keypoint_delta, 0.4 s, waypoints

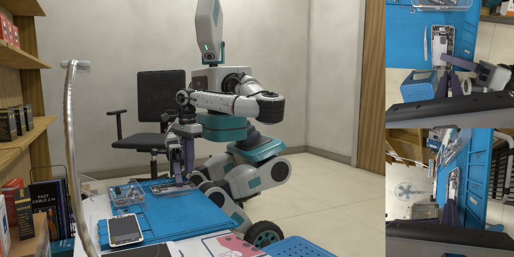R -61 354 998, 14 35 -93, -5 94 34, 0. L -24 308 1033, 0 100 0, -53 0 85, 9. Camera 373, -1 16 99, 100 3 0

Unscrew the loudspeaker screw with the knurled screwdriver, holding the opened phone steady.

R500501500500502500500502500 L500502500504500492495500507
